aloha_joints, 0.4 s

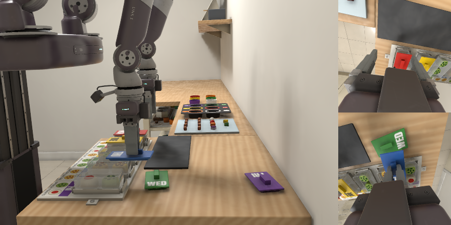R joints -13 37 49 109 2 -15 12, 275 -140 90, 0 -1 -100, -2 -100 1, 13. L joints 12 47 28 127 0 -23 -11, 266 231 111, 1 0 -100, 0 -100 0, 94. Torso joints 919. Base. Camera 448 -948 330, -9 98 -18, 100 9 -4
[0.206, 0.818, 0.491, 2.224, -0.007, -0.401, -0.199, 1.00, -0.234, 0.648, 0.858, 1.897, 0.039, -0.260, 0.213, 0.14, 0.919, 0.000, 0.000, 0.000]

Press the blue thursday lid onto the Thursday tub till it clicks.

[0.204, 0.818, 0.490, 2.222, -0.008, -0.399, -0.196, 1.00, -0.521, 0.646, 0.953, 1.952, -0.001, -0.403, 0.524, 0.09, 0.919, 0.000, 0.000, 0.000]
